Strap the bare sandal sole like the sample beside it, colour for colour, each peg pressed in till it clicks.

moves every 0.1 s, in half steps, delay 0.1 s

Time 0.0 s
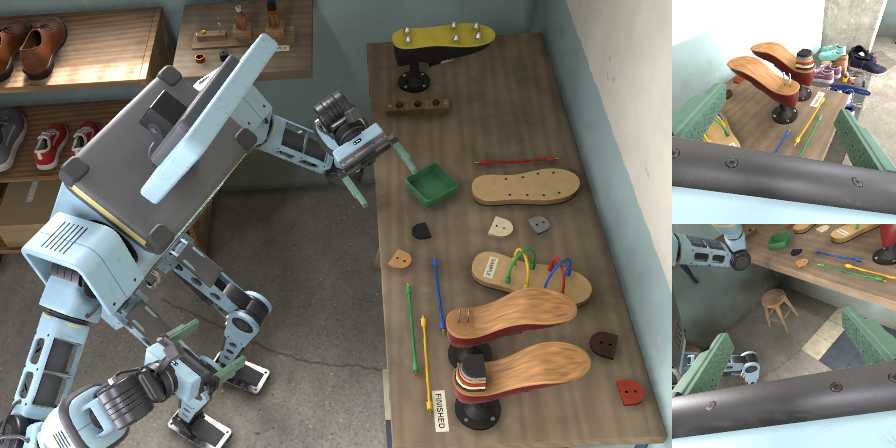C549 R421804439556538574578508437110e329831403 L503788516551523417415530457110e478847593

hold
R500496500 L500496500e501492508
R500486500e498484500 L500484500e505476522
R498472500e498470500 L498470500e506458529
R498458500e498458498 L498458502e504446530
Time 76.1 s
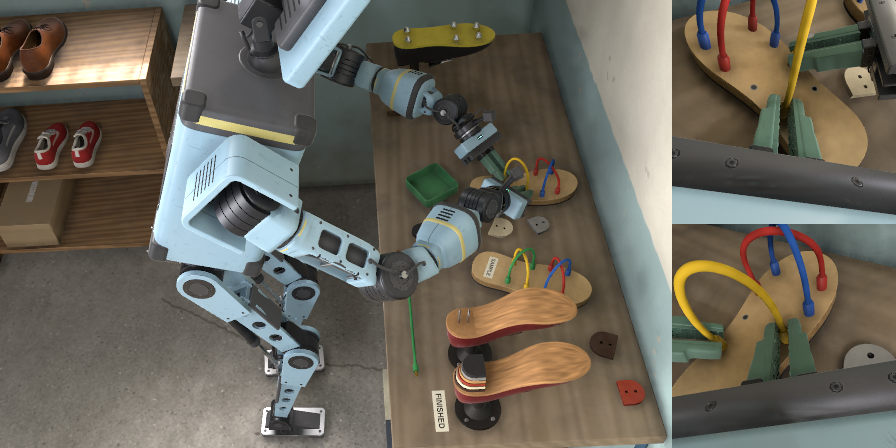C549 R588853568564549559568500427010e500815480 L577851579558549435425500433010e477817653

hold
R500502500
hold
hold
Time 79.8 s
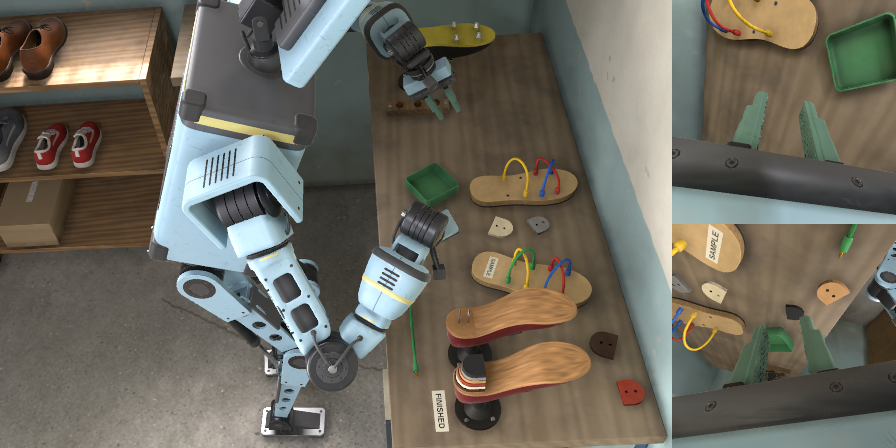C549 R523825506511587549408527472032e472818435 L543812598548587486412548498033e482788672

R452582454499536536500
R461582463498530531500
R473560475497518521500
R486534486497510510500
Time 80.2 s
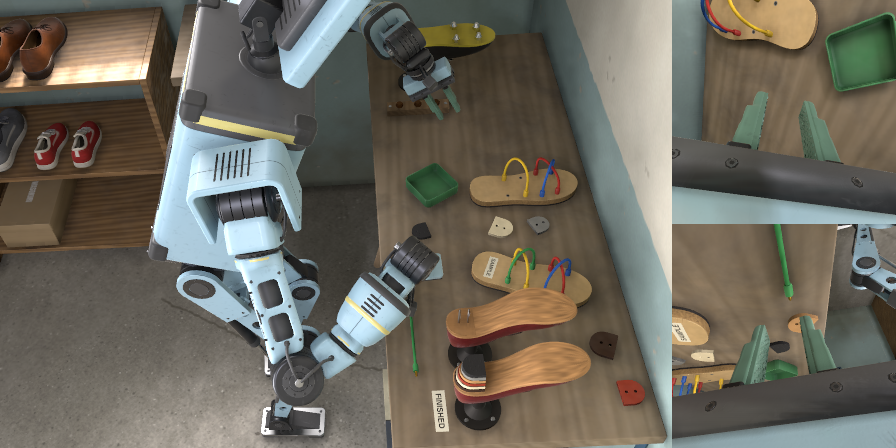C549 R512843496500589546400501497032e454820429 L543812598548587486412548498033e482788672

R495514495
hold
hold
hold
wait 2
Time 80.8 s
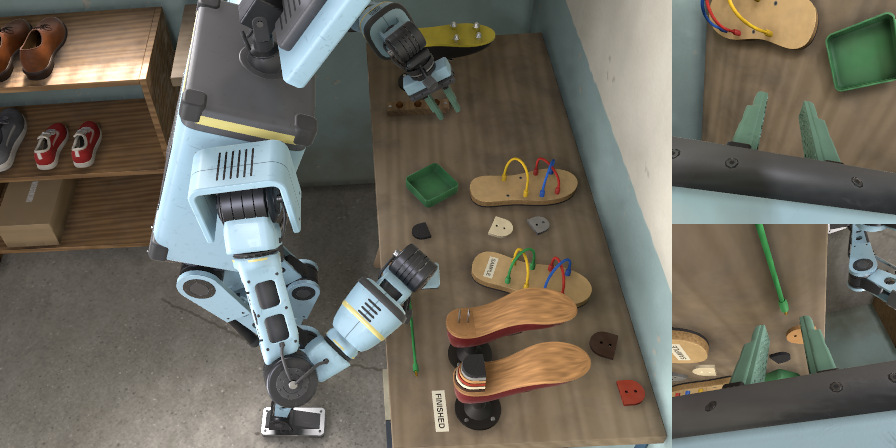C549 R512844496499589545400500498032e452820429 L543812598548587486412548498033e483788672

R500498500
hold
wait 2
R501524520
R501550538
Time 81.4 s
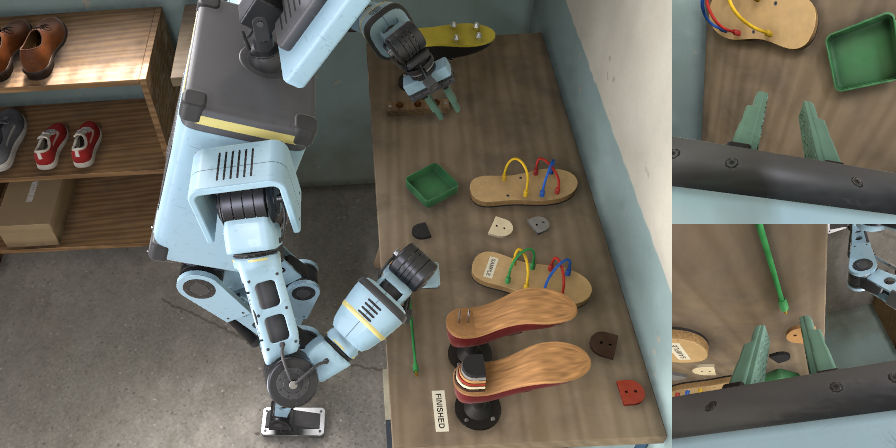C549 R512845496499589545400500499032e453821430 L543812598548587486412548498033e483788672

R499566536
R499566522500502500500
R499548510
R500528502
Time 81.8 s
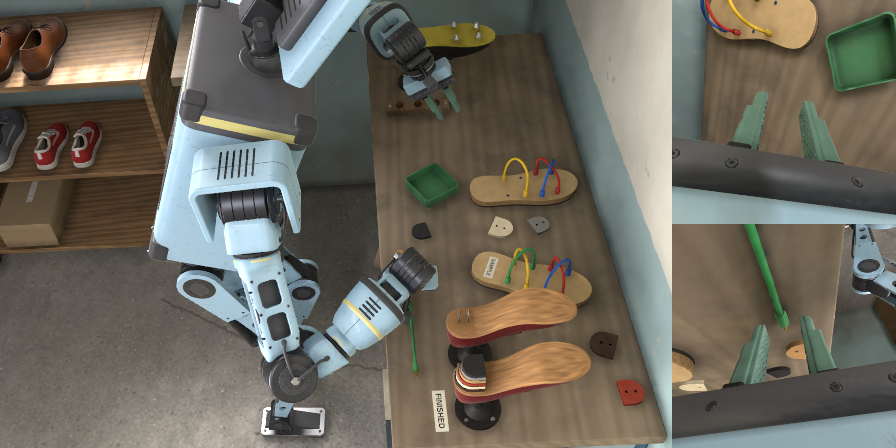C549 R512857503499589545400500499032e451825434 L543812598548587486412548498033e483788672

R500512500
hold
hold
hold
R500504500498500500468
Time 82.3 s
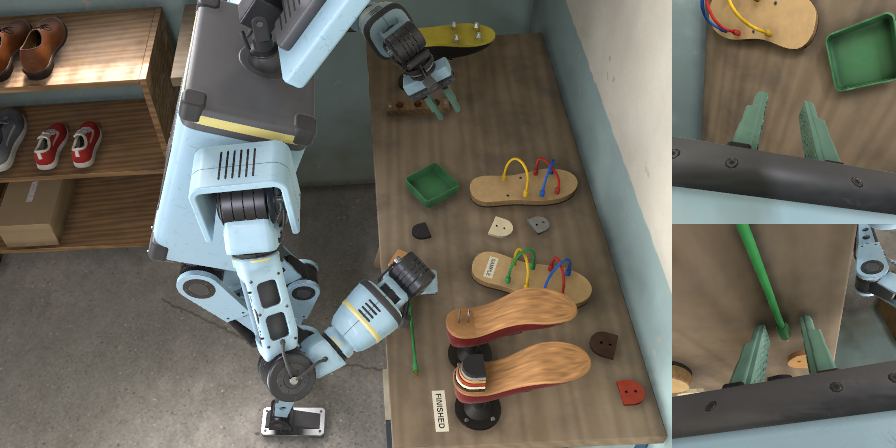C549 R512860503499589546400500499033e450826435 L542812598548587486412548498033e482788672

hold
R502502500
hold
hold
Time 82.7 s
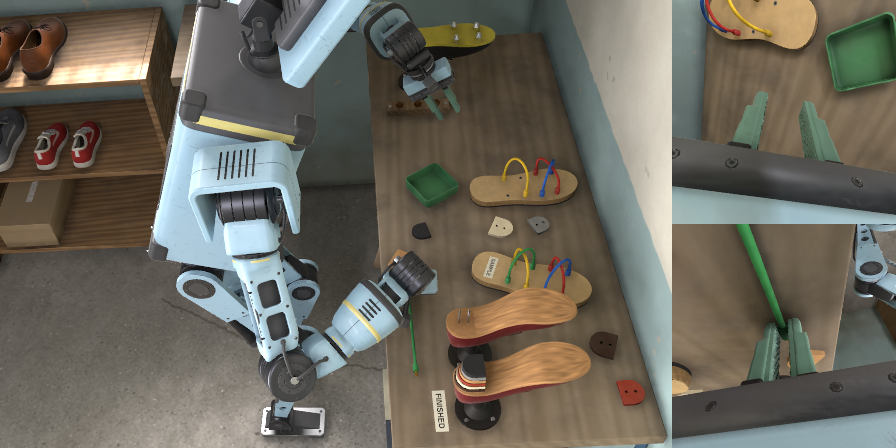C549 R512860503499589545400499499010e450826435 L542812598548587486412548498033e482788672

R501488504
R501470508 L500500500
R500440516
R501418522500498498500
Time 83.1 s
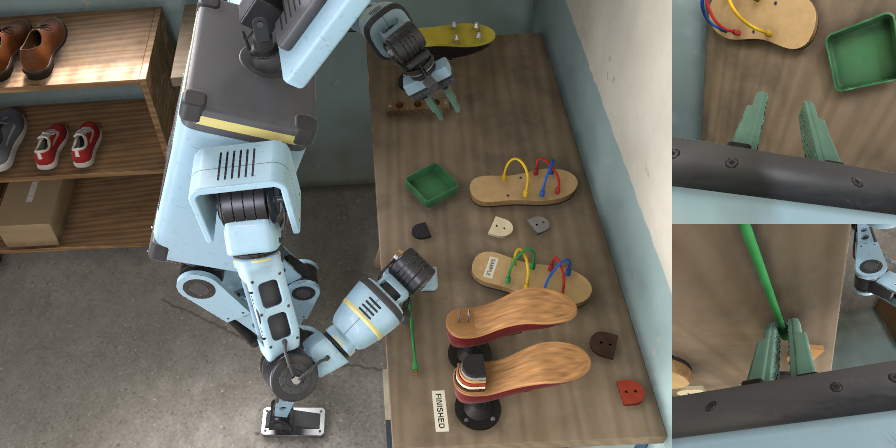C549 R512857504499589545400500499010e452825435 L543812598548587486412548498033e483788672

R506402533499488492500
R514398545498474486500e589480517
R521418550495460478500e598464512
R527442551494450472500e596452506
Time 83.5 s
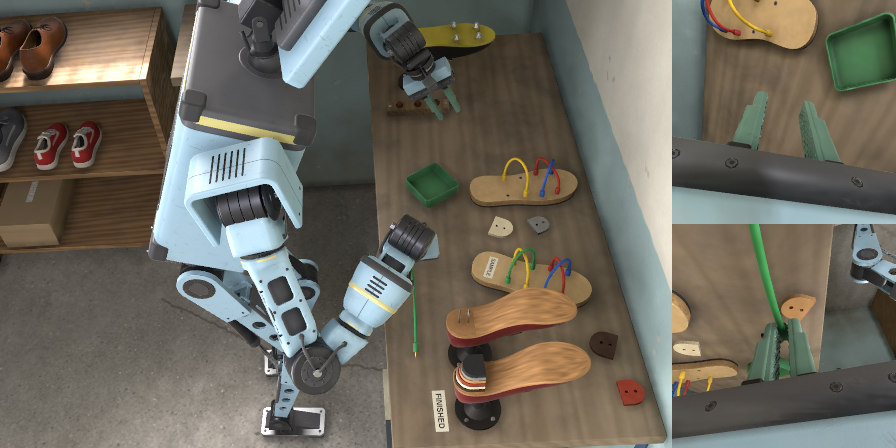C549 R514834512501590543401508486010e471821438 L542812598548587486412548498033e482788672

R529460551494446471500e580460514
R528470547494444469500
R528478547492444469500
R528482545492446471500
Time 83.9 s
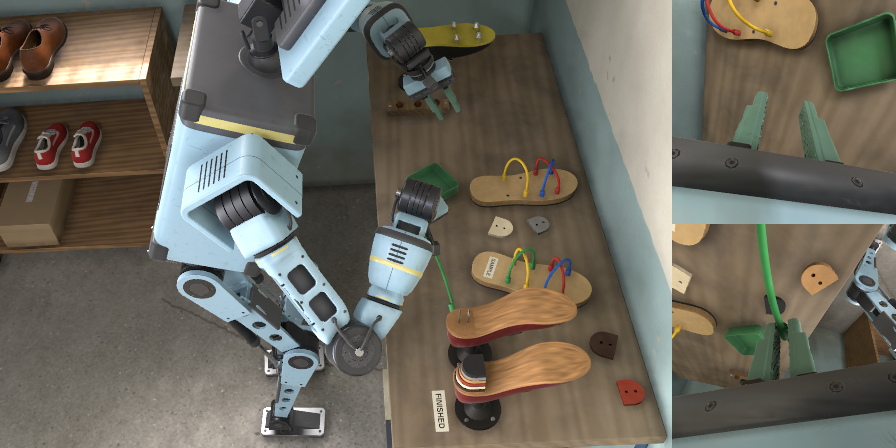C549 R520826523504592540420527447010e486814444 L543812598548587486412548498033e482788672

R530482543490446471500
R530484543490444471500
R532486542490444471500
R533488540490444473500
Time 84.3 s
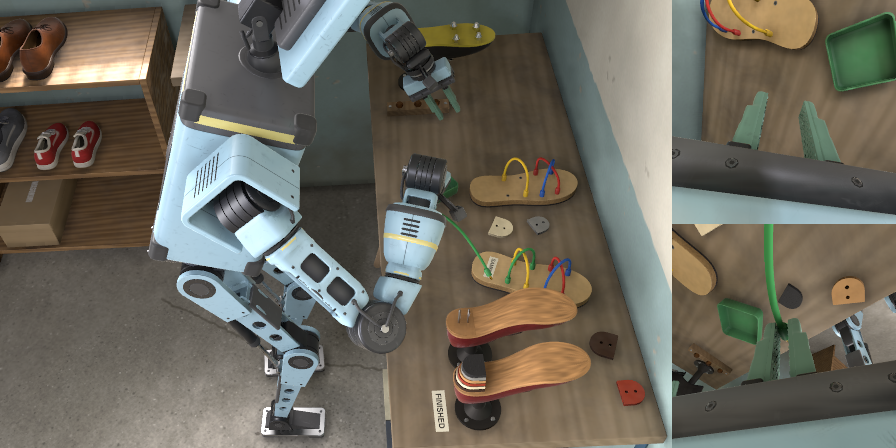C549 R526823532508593536456536418010e497808452 L543812598548587486412548498033e482788672

R537490540488444473500
R541490539487444474500
R545492537487444474500
R549494536487442475500
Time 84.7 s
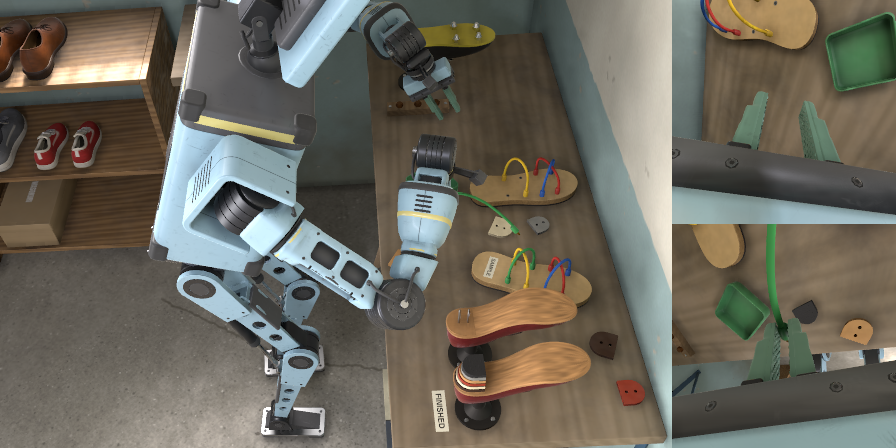C549 R535820541512594531501532405010e506801459 L543812598548587486412548498033e482788672

R553496534487442475500
R558498531487444475500 L506502499500500500507
R568502528485444476500 L531512502496496499500
R578504524483442476500 L561526504490492497500
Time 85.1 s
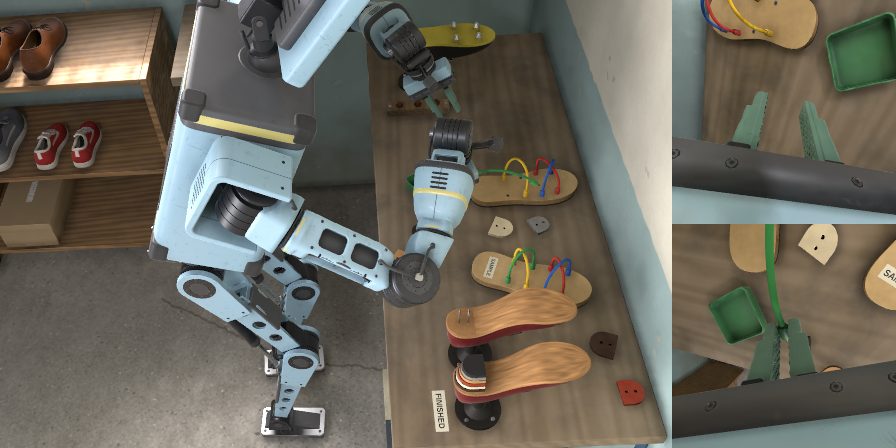C549 R545820547515595528540520411010e511795465 L543812598548587486412548498040e483788672

R583508522483442478500 L586536507487490496500
R587510519483442480500 L598540510485490494500
R585510517483446480500 L602544511483488494500
R578508514486452482500 L602544509483488494500
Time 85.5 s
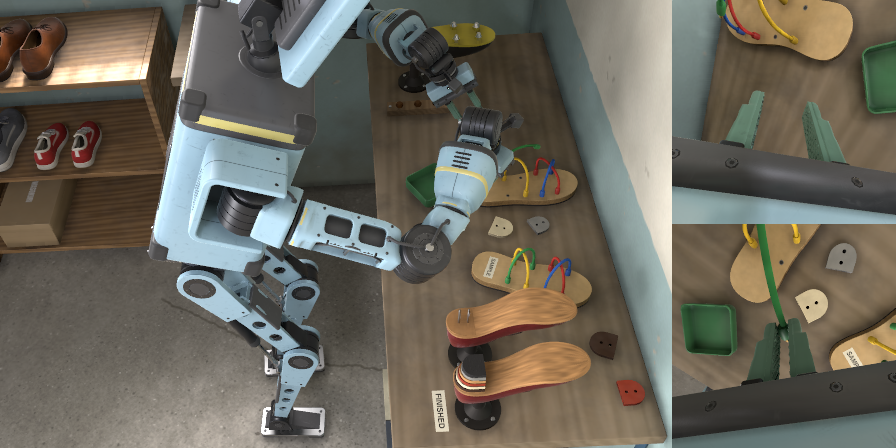C549 R563822552519595524576501435010e516787474 L560819599551584482414550488040e484792669

R554506509490466487500 L590536507485490494500
R531504506493480493500 L573528507489492495500
R515502504498490496500 L549520504492494497500
L527510503
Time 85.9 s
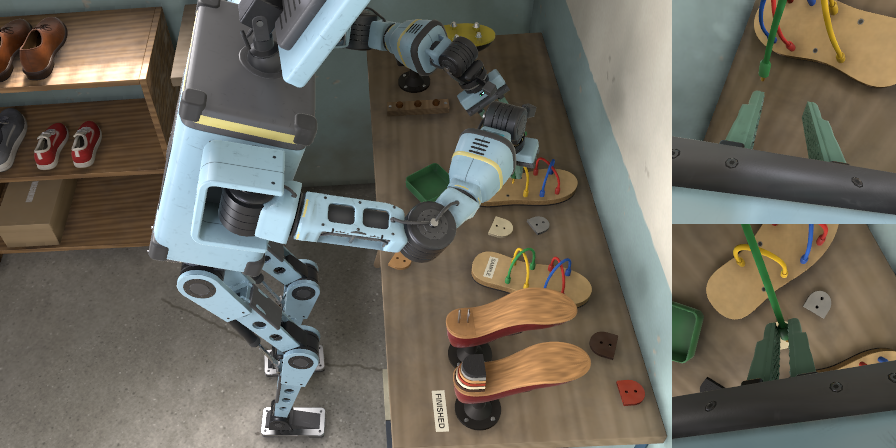C549 R575823555522595521590489459010e518782482 L579827601555580476417550476040e488797662

L512504500498498498500
hold
hold
hold
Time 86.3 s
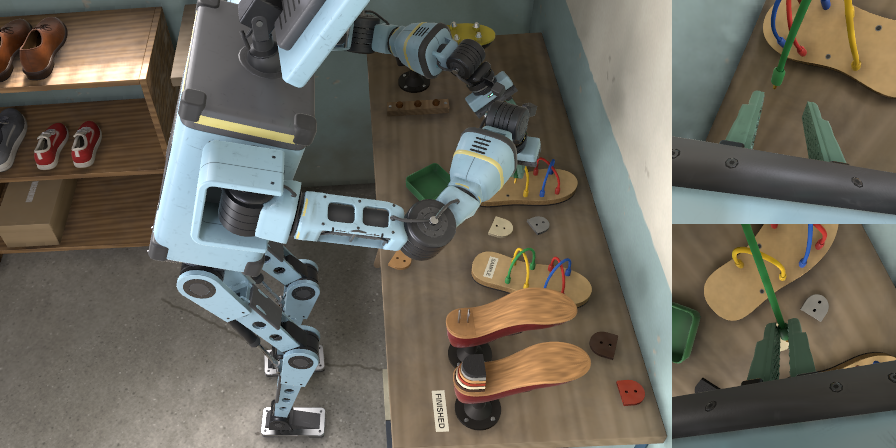C549 R576823555522595522591488460010e518781482 L583829601556579475418550473040e489797660

L516496482510496497500
L532494466515492494500
R500500498 L532500464512494496500
L520510479506496499500
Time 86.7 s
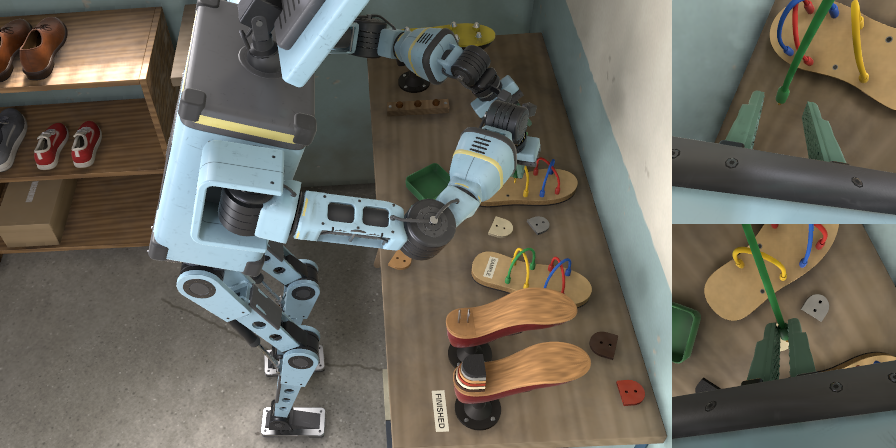C549 R576823555522595522591488460010e518781482 L588828596559579484420554474040e495798654

L509510491
hold
hold
hold
L504500499498504500500
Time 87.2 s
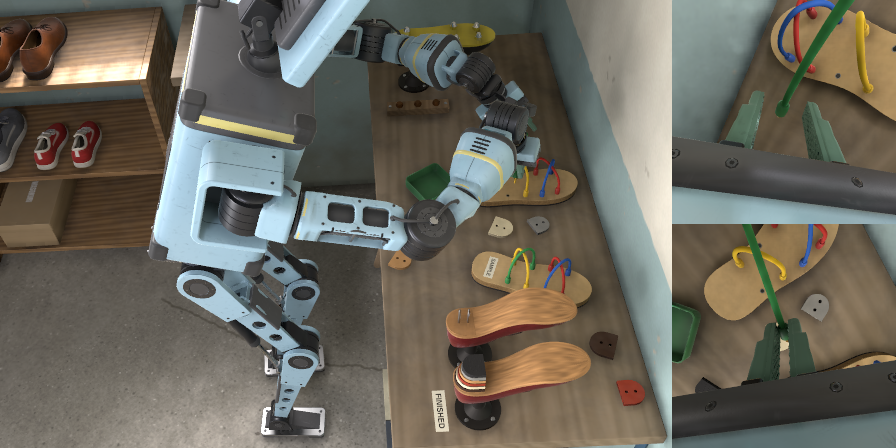C549 R576823555522595522591488460010e518782482 L589829594559579485420555474040e496798652

L506502499498508500460
L504500501498506500500
L500500500
hold
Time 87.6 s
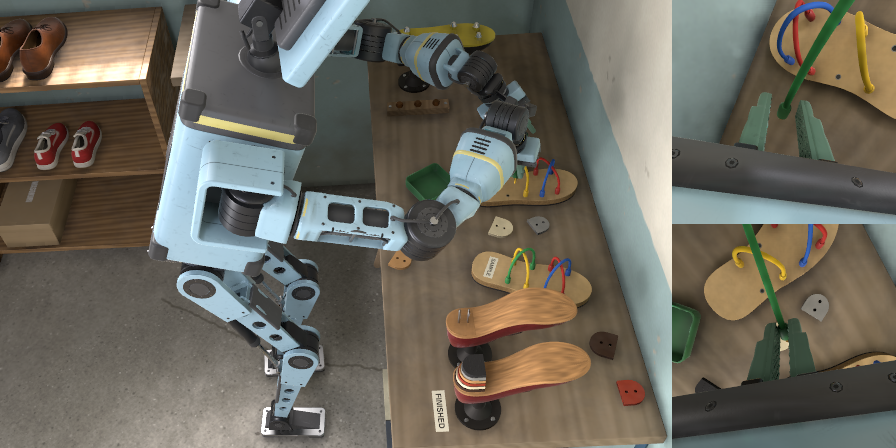C549 R576823555522595522591488460010e518782482 L590830594558579481419554476012e496798652

hold
hold
hold
hold
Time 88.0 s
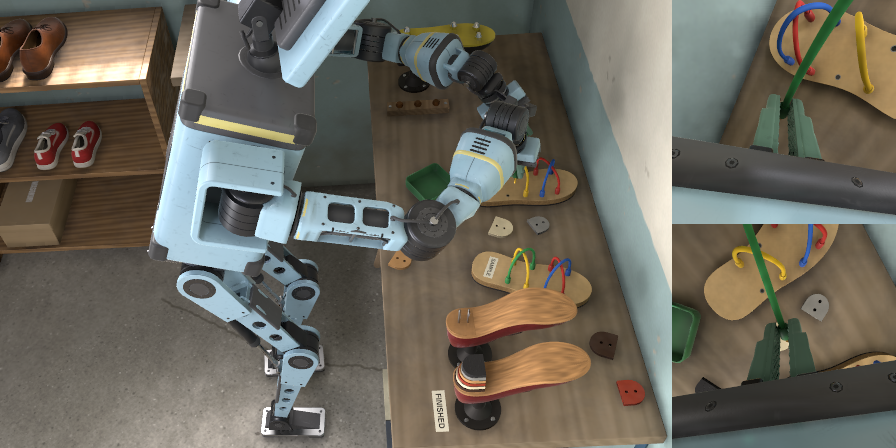C549 R576823555522595522591488460010e518782482 L590830594558579481419554476010e496798652

R501508508513504492500 L499502492486496500500
R502516518526508485500 L498506484468490500500
R503524522536510481500 L497508478456488504500
R503524526542512479500 L499506474450486504500
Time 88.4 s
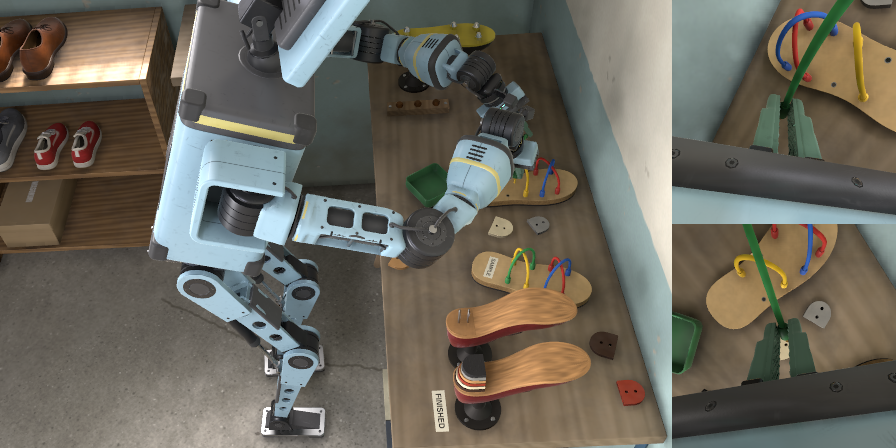C549 R576825558530590532588487455010e516789476 L589831592559576472420549464010e493801653

R503526526546512480500 L499508474448486505500
R503528526548510480500 L499510474448486507500
R503532526546510480500 L499514476449488509500
R503536524546510482500 L499520478449490511500
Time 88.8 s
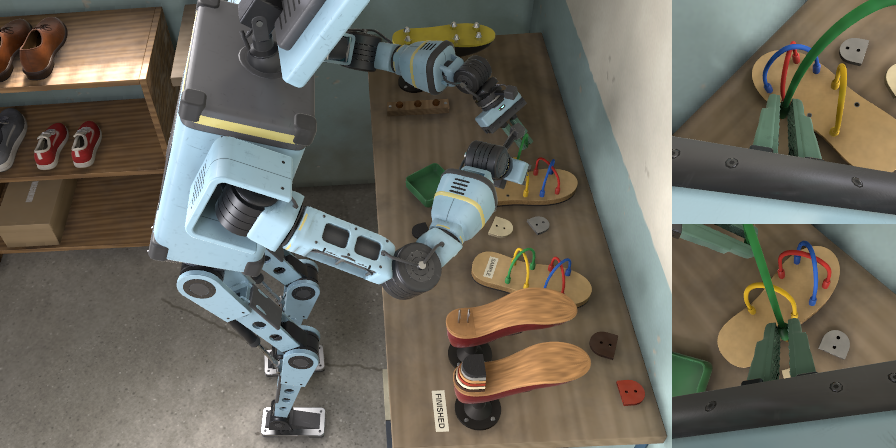C549 R577832563546569556582492444010e507804469 L589832586559563451423526441010e488808652

R501546520540506485500 L498534482455492510500
R502554512529504488500 L498546486465494507500
R501546506517502494500 L499542492480496505500
R500526502 L500528498
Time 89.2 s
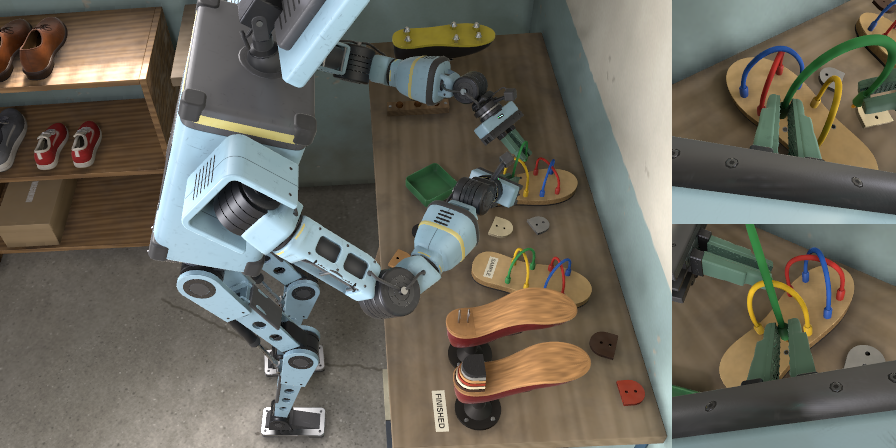C549 R577841566554549568579499439010e499814469 L589839583559550437426503433010e485814649

R500510500 L500512500498500500500
hold
hold
hold
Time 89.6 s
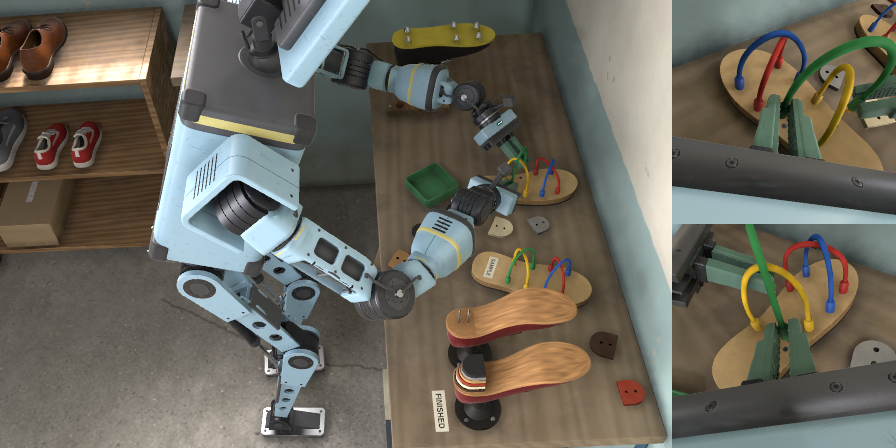C549 R577844567555546570579500438010e498815469 L589843582559549435426500433010e484816648

R495512507 L495510493502502500500
R492522513 L490518487
R493524509 L491522489502502502500
R498518502 L498516496
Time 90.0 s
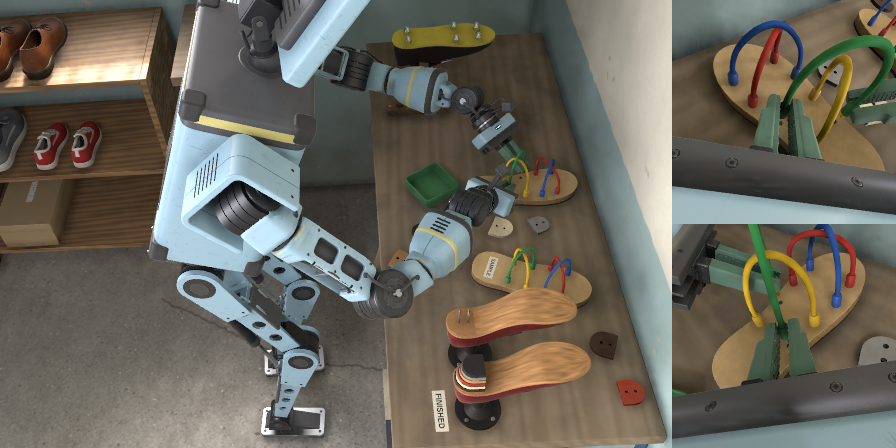C549 R576848568555546570579500438010e497817471 L588846581558550435425500434010e483817647

R500516500 L500516500
R500516500502500500500 L500516500
R500516500 L500514500
R500514500 L500514500
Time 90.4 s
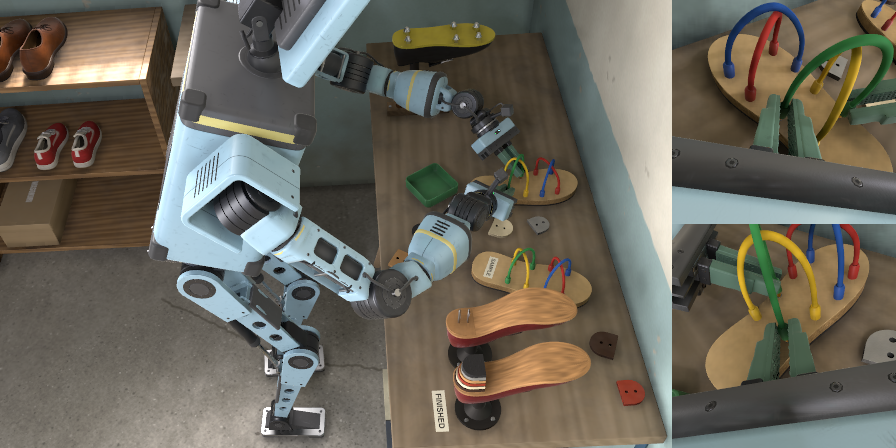C549 R576851568555546570579500438010e496818472 L588848580557550435425500434010e483817646

R498516500 L498516502
R498516500 L498516502
hold
R498512500
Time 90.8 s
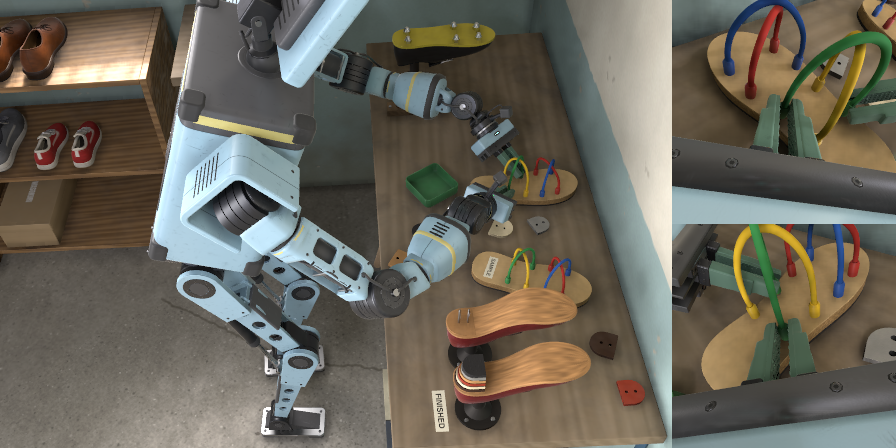C549 R576852568555544570579500438010e496818472 L588850580558549435425500434010e483818645

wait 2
R498518498 L498518502
R498526498 L498526502
R496532499 L498532502
R496534499 L497532504
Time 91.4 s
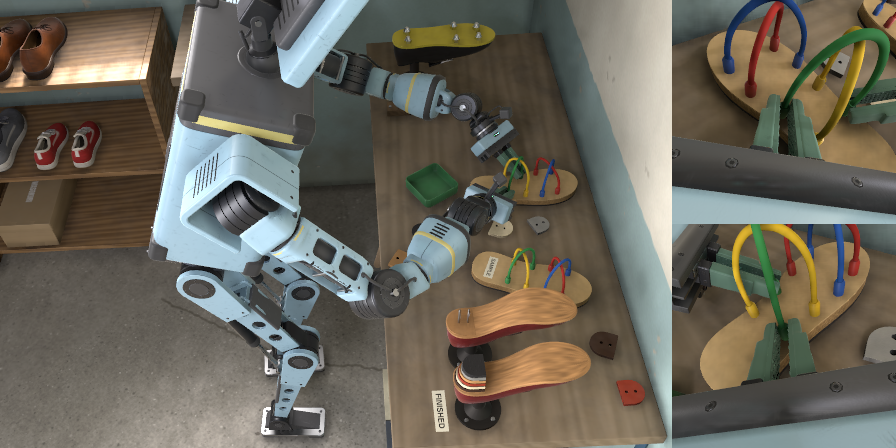C549 R576853568556544571579500438010e495818472 L588851580558548434425500434010e483818645

R496532499 L497534504
hold
R498522498 L498524502
R498512498 L498514502
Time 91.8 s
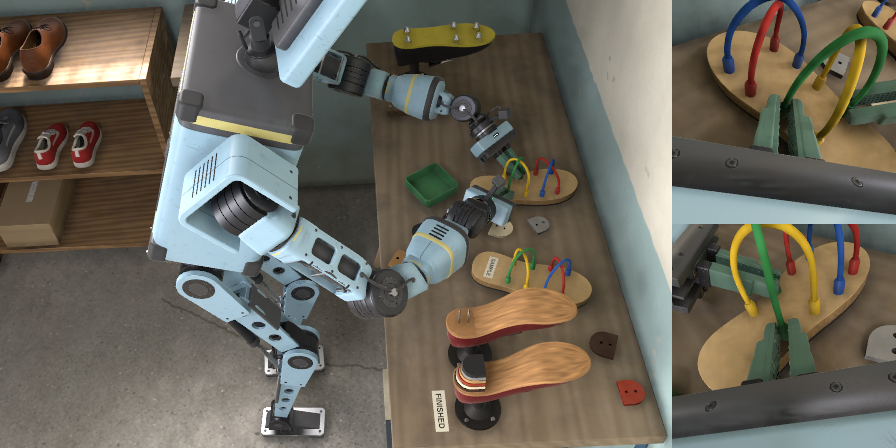C549 R576853568556542571579500438010e495819473 L588851580559547434425501434010e483818644

R498510498 L498512502
hold
hold
R498510498496500502513 L498512502502500502513
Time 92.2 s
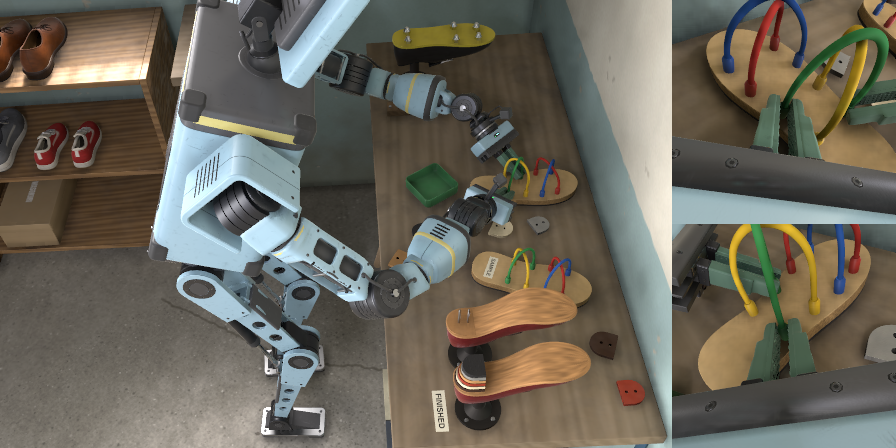C549 R576853568555544571579500438010e495819472 L588851580558548434425500434010e483818645

hold
hold
R500504500
hold
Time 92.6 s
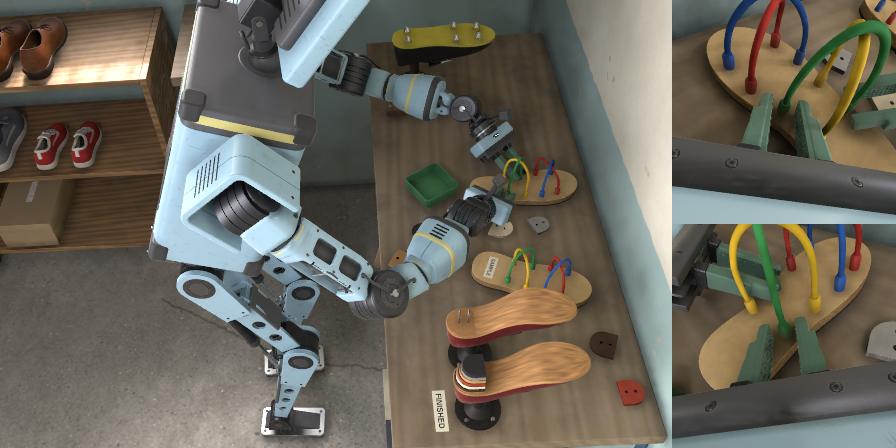C549 R576854568555545570579500438023e495819472 L587852581558549435425500434023e483818645

hold
R493492489 L493492509
R483476478 L484478518
R476444471 L474448530
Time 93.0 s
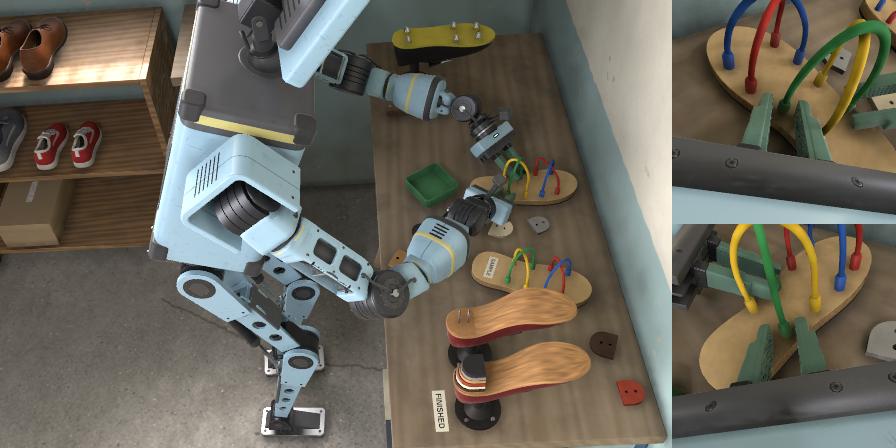C549 R575853566555546570579500438023e494819469 L586850582558549435425500434023e481818648

R474416467e495490446 L464422537
R479396475e508476455 L466404537
R488388483500500500510e518470469 L472398530500500502510
R488384485e523466475 L477392527
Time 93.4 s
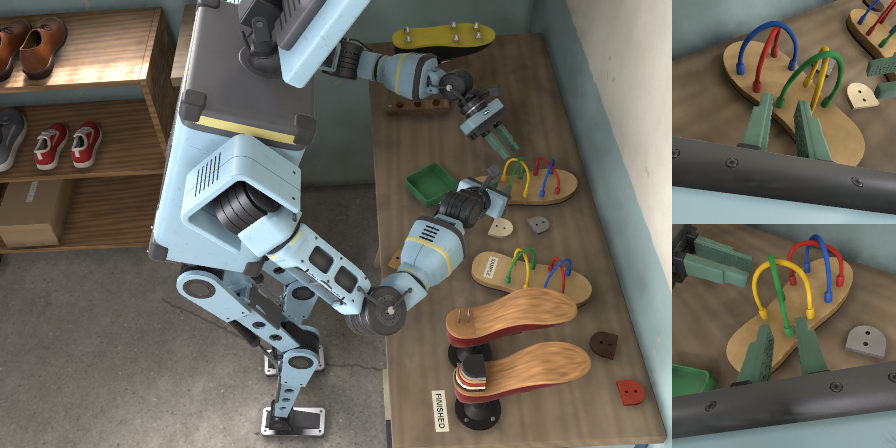C549 R570837561555546570579500438023e494817461 L580836589558550435425501434023e477813658

R481394478 L479398525
R474418467 L482410520498502500500
R469452462 L488432516
R481480474 L493466507
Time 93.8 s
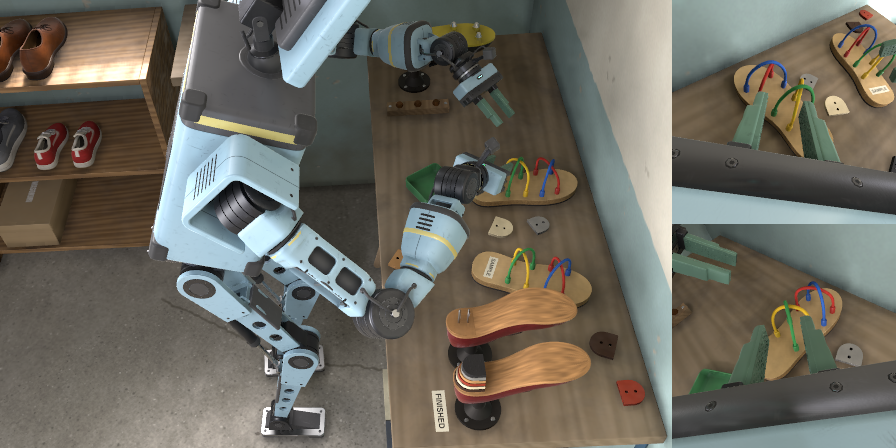C549 R566814556555546570579499438033e497811455 L575814594558550435425500434033e476805666

R493496491 L498488502
hold
hold
hold
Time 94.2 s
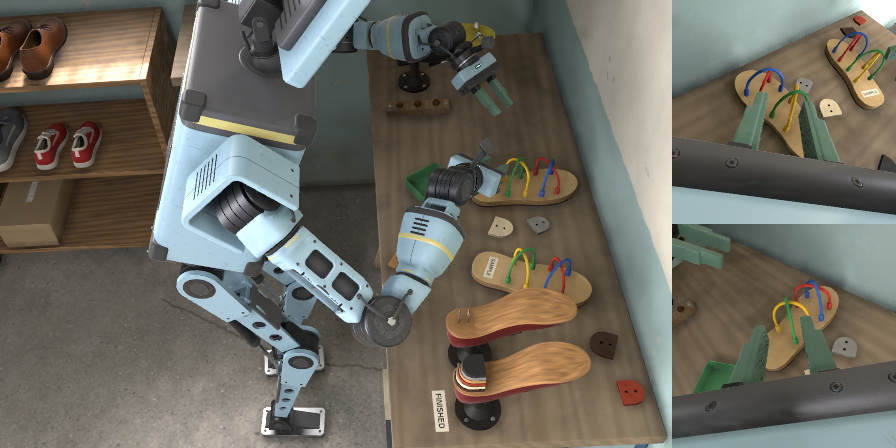C549 R563812552555546570579500438033e495810451 L574809596557550435425500434033e476803668

hold
hold
hold
hold
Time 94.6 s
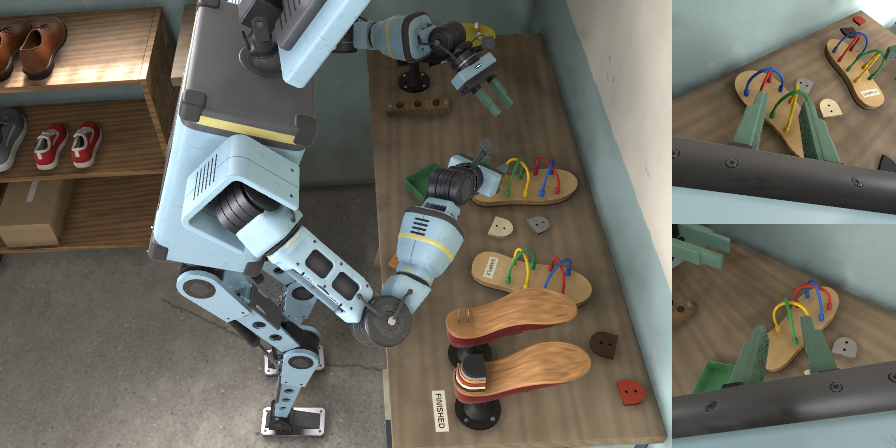C549 R563812552555546570579500438033e495810451 L574809596557550435425500434033e476803668

hold
hold
hold
hold
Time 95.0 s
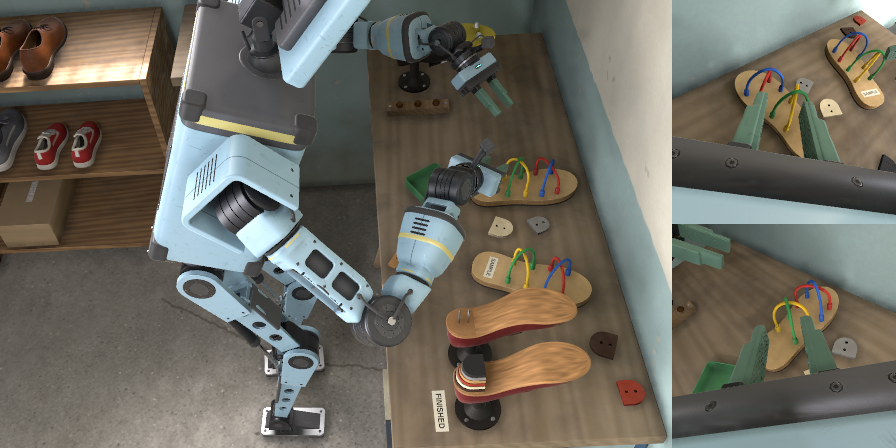C549 R563812552555546570579500438033e495810451 L574809596557550435425500434033e476803668

done
